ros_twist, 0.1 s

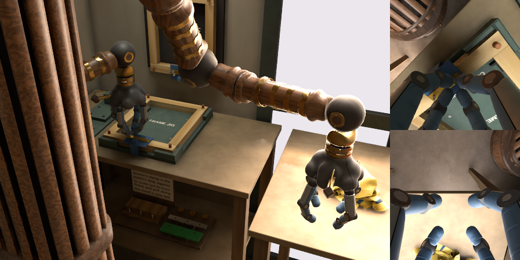R 266 -607 137, 0 0 -100, 63 77 0, 65, tips 0 -42 179, 42 0 179, 0 42 179, -42 0 179. L 441 122 81, 0 0 -100, -13 99 0, 16, tips 0 18 179, 17 0 178, -1 -18 179, -18 -2 179. Base. Camera -626 -723 895, 75 41 -52, 48 -88 -1

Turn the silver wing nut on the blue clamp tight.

right_twist: {linear: {x: 0.000, y: 0.000, z: 0.000}, angular: {x: 0.00, y: 0.00, z: 0.00}}
right_gripper: {position: 0.065}
right_thumb: {thumb_x: 0.000, thumb_y: 0.000, thumb_z: 0.000}
right_index: {index_x: 0.000, index_y: 0.000, index_z: 0.000}
right_middle: {middle_x: 0.000, middle_y: 0.000, middle_z: 0.000}
right_ring: {ring_x: 0.000, ring_y: 0.000, ring_z: 0.000}
left_twist: {linear: {x: 0.002, y: 0.000, z: 0.004}, angular: {x: -0.01, y: -0.06, z: -0.74}}
left_gripper: {position: 0.015}
left_thumb: {thumb_x: 0.000, thumb_y: 0.000, thumb_z: 0.000}
left_index: {index_x: 0.000, index_y: 0.000, index_z: 0.000}
left_middle: {middle_x: 0.000, middle_y: 0.000, middle_z: 0.000}
left_ring: {ring_x: 0.000, ring_y: 0.000, ring_z: 0.000}
cmd_vel: {linear: {x: 0.000, y: 0.000}, angular: {z: 0.00}}
